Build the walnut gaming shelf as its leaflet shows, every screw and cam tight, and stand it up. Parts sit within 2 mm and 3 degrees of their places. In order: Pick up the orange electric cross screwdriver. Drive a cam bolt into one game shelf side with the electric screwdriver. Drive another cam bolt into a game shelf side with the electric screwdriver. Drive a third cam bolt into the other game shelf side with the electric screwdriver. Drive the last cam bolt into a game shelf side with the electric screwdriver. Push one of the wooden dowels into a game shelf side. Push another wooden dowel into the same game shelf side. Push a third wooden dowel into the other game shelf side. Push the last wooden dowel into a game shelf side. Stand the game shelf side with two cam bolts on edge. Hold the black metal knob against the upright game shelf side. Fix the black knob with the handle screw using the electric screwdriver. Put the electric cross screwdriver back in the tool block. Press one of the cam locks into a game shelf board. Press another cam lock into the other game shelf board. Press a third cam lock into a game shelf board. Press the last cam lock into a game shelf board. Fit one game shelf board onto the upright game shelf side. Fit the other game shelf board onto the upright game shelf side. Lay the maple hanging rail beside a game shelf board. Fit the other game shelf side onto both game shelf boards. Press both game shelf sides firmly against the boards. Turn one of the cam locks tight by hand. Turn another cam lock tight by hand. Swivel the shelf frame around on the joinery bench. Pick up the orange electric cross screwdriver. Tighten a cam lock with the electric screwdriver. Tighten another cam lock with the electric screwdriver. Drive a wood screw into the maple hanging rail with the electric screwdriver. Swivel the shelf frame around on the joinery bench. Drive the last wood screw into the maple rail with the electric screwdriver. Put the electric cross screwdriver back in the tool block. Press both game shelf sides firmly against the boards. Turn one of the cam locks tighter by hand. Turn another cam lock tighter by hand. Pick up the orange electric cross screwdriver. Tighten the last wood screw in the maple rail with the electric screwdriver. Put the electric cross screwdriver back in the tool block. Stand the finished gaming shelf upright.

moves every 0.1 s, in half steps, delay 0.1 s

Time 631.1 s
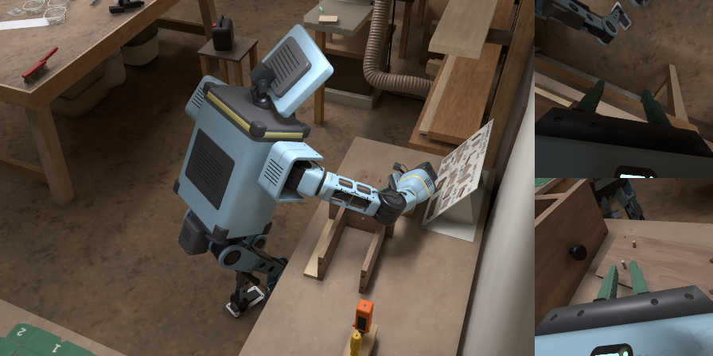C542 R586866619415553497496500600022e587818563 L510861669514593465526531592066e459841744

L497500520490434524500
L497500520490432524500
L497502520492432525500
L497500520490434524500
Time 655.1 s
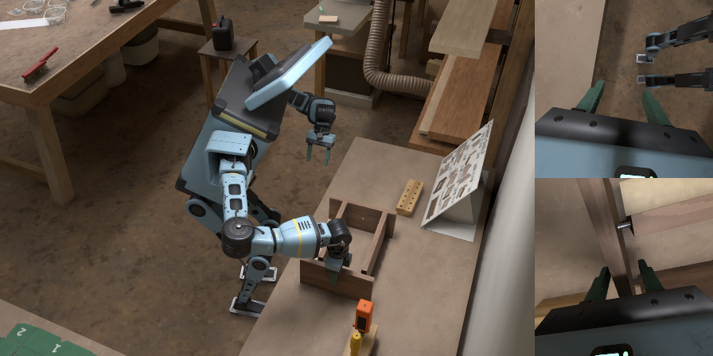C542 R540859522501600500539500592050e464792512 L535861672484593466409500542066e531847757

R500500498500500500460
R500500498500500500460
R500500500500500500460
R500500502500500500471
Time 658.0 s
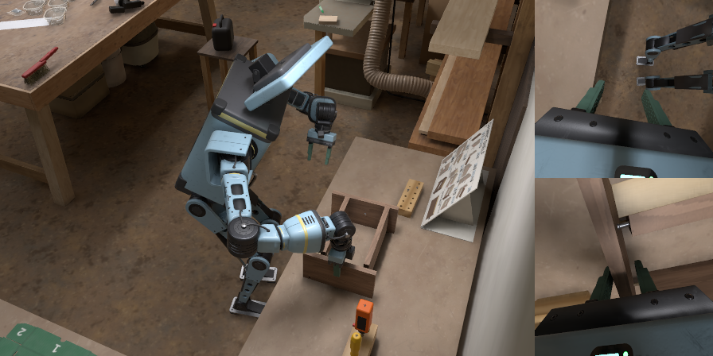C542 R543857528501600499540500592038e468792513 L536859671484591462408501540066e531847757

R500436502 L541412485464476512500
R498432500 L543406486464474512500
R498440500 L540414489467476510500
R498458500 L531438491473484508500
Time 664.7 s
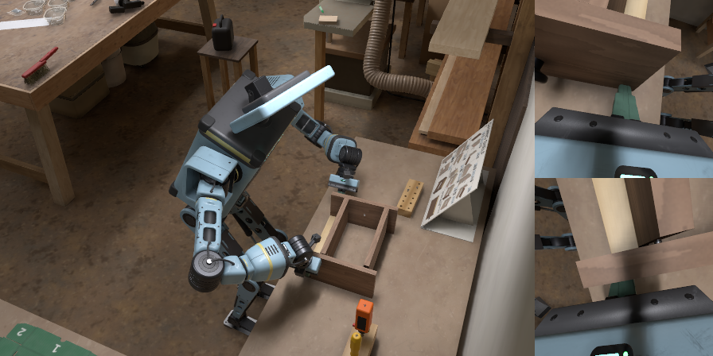C542 R517870536513595529591500459000e442800488 L550871612474574438408500539000e539857714

R514500534 L483496477491502504500
R510500525 L487496486
R502500507 L496498507
R495500486e475492500 L510498525493498502500
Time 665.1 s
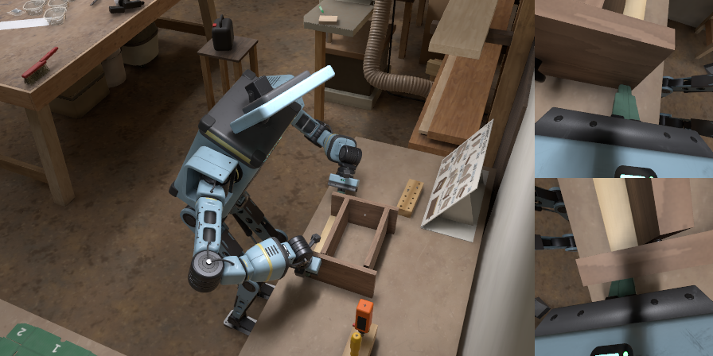C542 R517870536514594531592500460000e442800488 L550871612473572436408500540000e539856715

R492502457507502498500e469488501 L541500533
R501500438 L569498521498498501500
R540502438502502500500 L591500492500498502500
R581500446 L609500467
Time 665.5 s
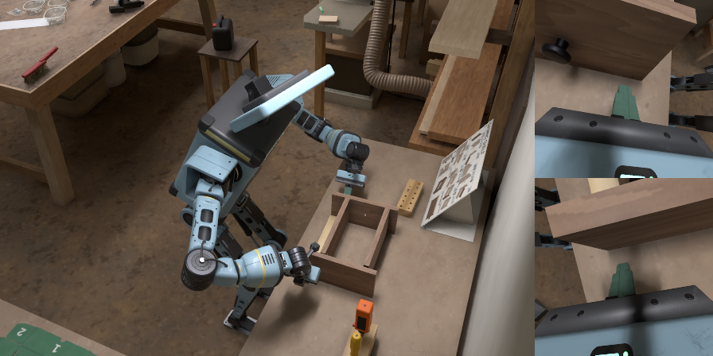C542 R519871525516593534591500459000e439799488 L563871616473570434407500538000e542853717

R602500453 L616500455
R606498454e595506509 L617498453
R606498456 L614496454
R606498456500500498500 L610498455
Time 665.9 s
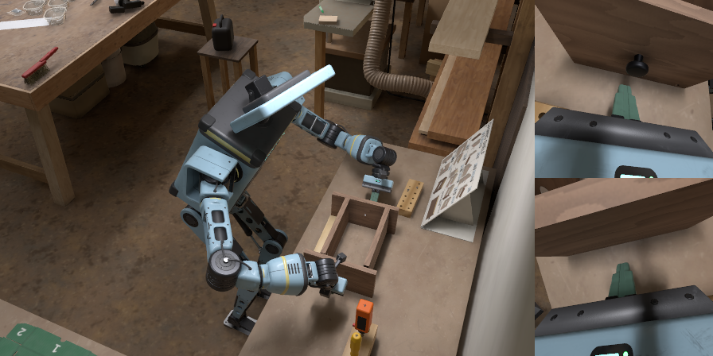C542 R539871515515593534591500459000e454801489 L586871607472570434408499538000e552850704

R601502457 L585498449500498498500
R595502466 L551500445
R574500500 L518500451
R548500531 L498500460
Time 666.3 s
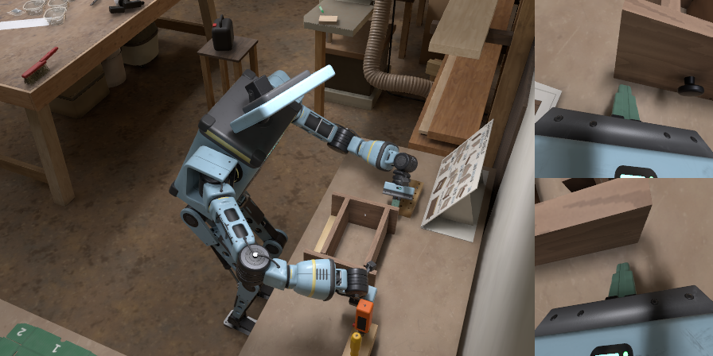C542 R562871508515593535591500459000e479804497 L601871595473570435408499538000e562843684

R527498533e528494513 L489498470
R515498524 L489500479
R510500519 L492500482
R507502520 L489500477
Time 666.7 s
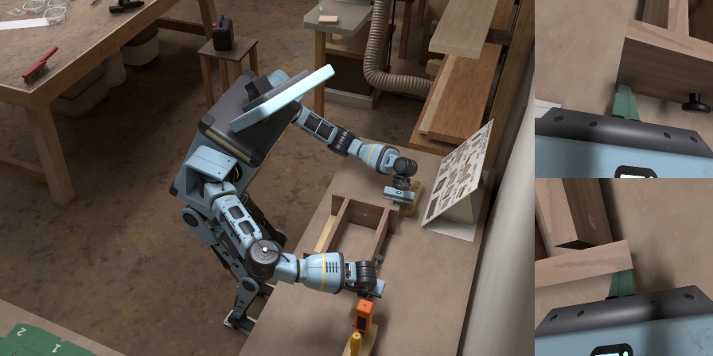C542 R566871513516593533591500458000e483803499 L600871591474571435407500537000e561843681

R511500530 L485498469
R514498536 L482498467
R518498544 L480498464
R520498550 L478498464
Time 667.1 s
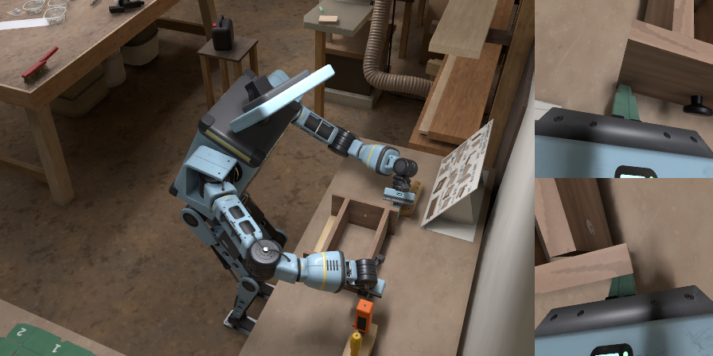C542 R566871513515594530590499457000e483803499 L600871590475573436407500536000e562842680

R520496552
R519496554
hold
hold
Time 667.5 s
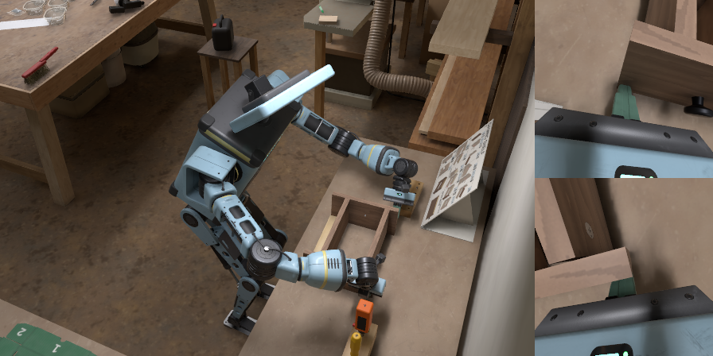C542 R566871513514595529590500457000e484803500 L600871589475573437407500536000e562842680

hold
R521496557 L474498463
L475498461
R522496559 L473496458
R522496561 L472496456
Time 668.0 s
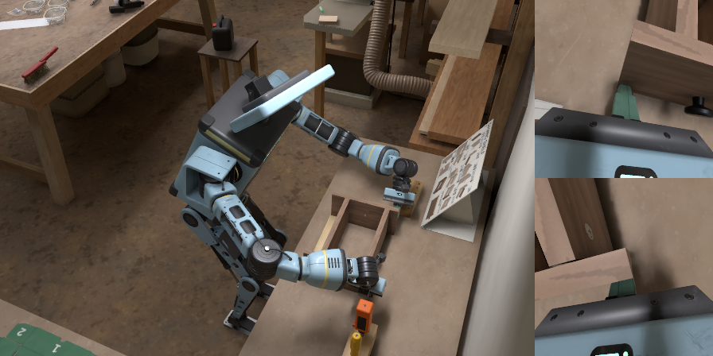C542 R567871513514595528590500457000e484803500 L600872590476574437407500536000e562842680

hold
hold
hold
R518496552 L474496465
R514496543 L478496474
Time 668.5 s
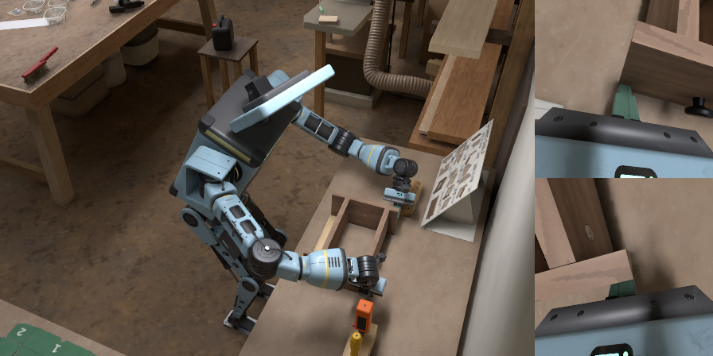C542 R567871513514595527590499457000e484802500 L600871589476574437407500536000e562842680

R507498529 L484498488
R500498508 L495500505
R488500481511496497500 L505502530493506502500
R470502455507496498500 L508506558498506501500
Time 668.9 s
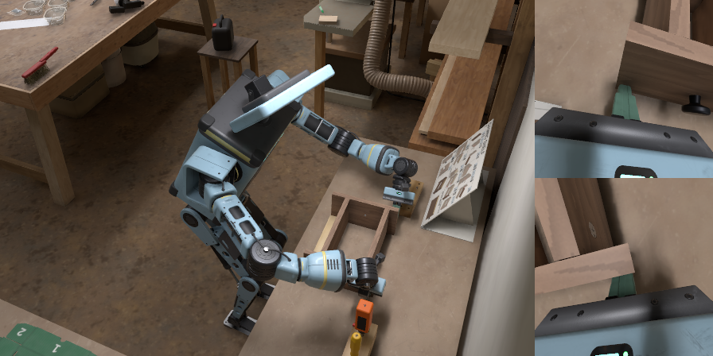C542 R567871513515594531591499459000e483803500 L599871590474572435407500538000e561843681

R440502469502496499500e444490470 L472504563500506502500
R412500505e415486460 L426502556
R393500531e401490461 L399502551
R387500542500500500500e395490468 L390500551
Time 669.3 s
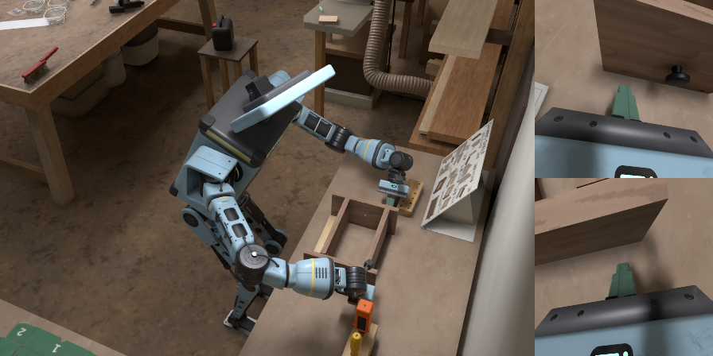C542 R555871509515593534592499461000e472802494 L593872602471571436409500541000e557847693

R388502546e397488476 L388502551
R388502546 L389500549e444514585
R388502544500500502500 L390502545
R400500547 L396502536
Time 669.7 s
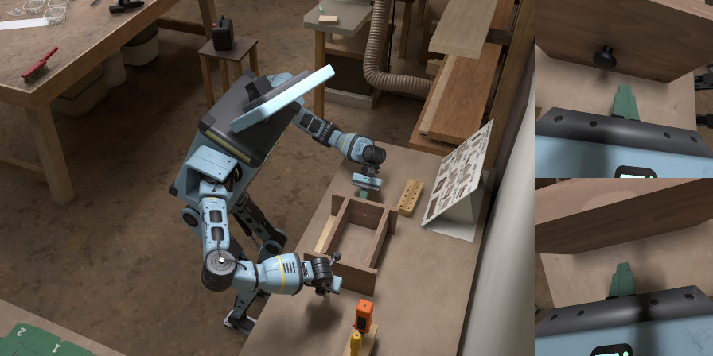C542 R527871521515593534592499461000e443799488 L566871615471571435409500541000e542853716

R439502555 L419502504
R482502557 L448500470
R503502544 L474500465
R509502529 L488500474
